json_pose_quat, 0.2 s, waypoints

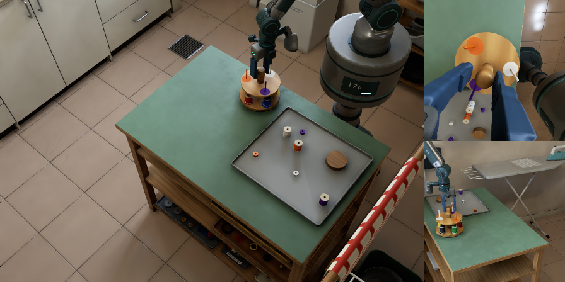R 257 -395 976, 0 1 -100, -72 69 1, 43. Base. Camera 1568 -211 2331, -55 -18 -81, -26 96 -4
{"arm": {"position": [0.257, -0.395, 0.976], "rotation": [0.002, -0.392, 0.920, 0.005], "gripper": 0.043}, "base": [0.000, 0.000, 0.000]}

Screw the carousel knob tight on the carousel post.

{"arm": {"position": [0.254, -0.404, 0.975], "rotation": [0.000, -0.607, 0.795, 0.006]}, "base": [0.000, 0.000, -0.001]}
